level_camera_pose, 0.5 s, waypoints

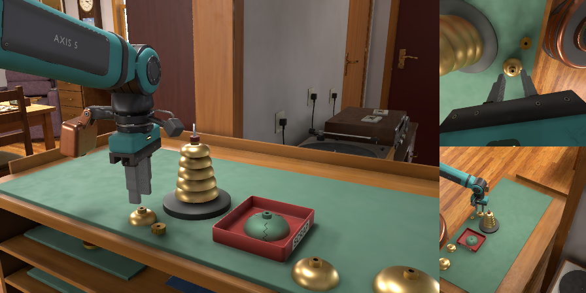R -151 276 638, 0 100 0, -25 0 -97, 33. Camera 341, 0 28 96, 100 1 0
R462569409500600500475500403033

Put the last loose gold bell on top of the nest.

R462576410
